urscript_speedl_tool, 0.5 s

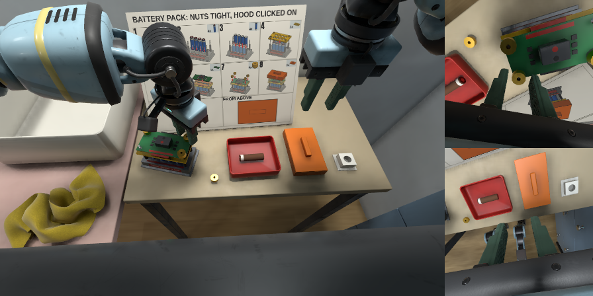R 176 275 273, -1 100 1, 100 1 6, 35. L -85 400 291, 0 100 1, -76 0 66, 31. Base. Head -3 58. Camera 1296, 0 84 54, 100 0 0

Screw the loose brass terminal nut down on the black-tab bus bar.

speedl(in_tool([0.000, 0.000, 0.000, 0.00, 0.00, 0.00]), a=5) # right
rq_move(173) # right
speedl(in_tool([0.000, 0.000, 0.001, 0.00, 0.00, -2.16]), a=5) # left
rq_move(189) # left
set_base([0.000, 0.000, 0.000])
set_head([0.00, 0.00])
